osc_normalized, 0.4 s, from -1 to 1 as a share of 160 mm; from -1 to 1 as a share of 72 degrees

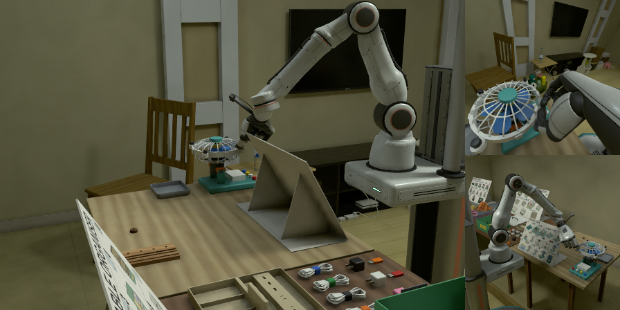R 511 -322 177, 34 -37 -86, -64 -76 8, 0, tips 25 50 155, 27 80 157, 9 64 90, -15 61 80, -31 60 72. Base. Camera 1097 1403 631, -29 -92 -26, -95 31 -1

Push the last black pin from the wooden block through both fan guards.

[-0.004, 0.003, 0.001, 0.000, 0.000, 0.000, 1.00, 0.000, 0.000, 0.000, 0.000, 0.000, 0.000, 0.000, 0.000, 0.000, 0.000, 0.000, 0.000, 0.000, 0.000, 0.000, 0.000, 0.000, 0.000]
